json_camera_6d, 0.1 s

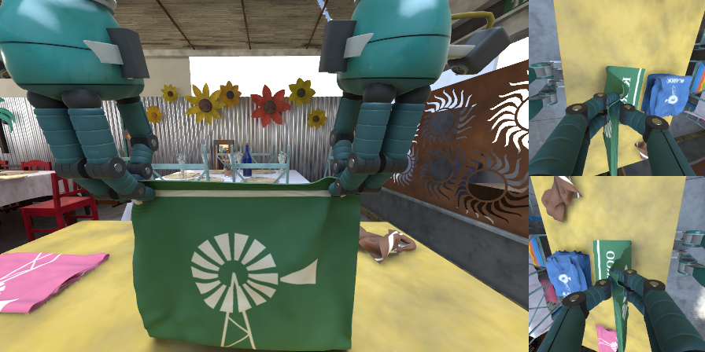R 89 7 189, -2 89 46, 1 46 -89, 0, tips 0 -5 146, 12 -1 146, -12 3 146. L -138 11 189, 0 89 45, 0 -45 89, 0, tips 0 0 143, 12 -4 147, -12 -4 147. Base. Head 0 10. Camera 1099, 0 -98 -17
{"right": {"position": [0.089, 0.007, 0.189], "rotation": [1.000, 0.008, 0.021, 0.015, 0.464, -0.886], "gripper": 0.000, "thumb": [0.000, -0.005, 0.146], "index": [0.012, -0.001, 0.146], "middle": [-0.012, 0.003, 0.146]}, "left": {"position": [-0.138, 0.011, 0.189], "rotation": [-1.000, 0.001, 0.003, 0.003, -0.455, 0.891], "gripper": 0.000, "thumb": [0.000, 0.000, 0.143], "index": [0.012, -0.004, 0.147], "middle": [-0.012, -0.004, 0.147]}, "base": [0.000, 0.000, 0.000], "head": [0.000, 0.173]}

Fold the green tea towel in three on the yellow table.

{"right": {"position": [0.089, 0.029, 0.175], "rotation": [1.000, 0.007, 0.011, 0.007, 0.417, -0.909], "gripper": 0.000, "thumb": [0.000, 0.021, 0.130], "index": [0.012, -0.019, 0.135], "middle": [-0.012, -0.016, 0.136]}, "left": {"position": [-0.139, 0.033, 0.175], "rotation": [-1.000, -0.004, 0.003, 0.004, -0.408, 0.913], "gripper": 0.000, "thumb": [0.000, -0.020, 0.131], "index": [0.012, 0.017, 0.136], "middle": [-0.012, 0.017, 0.135]}, "base": [0.000, 0.000, 0.000], "head": [0.000, 0.174]}
